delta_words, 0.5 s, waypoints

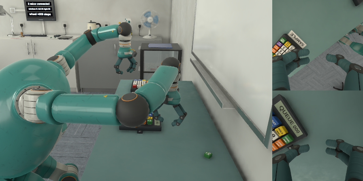R 129 456 855, 0 100 0, 88 0 -48, 38, tips 0 -28 129, 12 27 131, -12 27 131. L -57 363 1255, 0 100 0, -74 1 -67, 39, tips 0 29 130, 12 -27 131, -12 -27 131. Base. Camera 512, 0 35 94, 100 0 0

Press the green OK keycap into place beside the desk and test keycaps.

R right 113 down 13 near 134 ccw 26 tipright 1 open 1t500500500i500500500m500500500 L right 0 close 1t500500500i500500500m500500500 B500500500
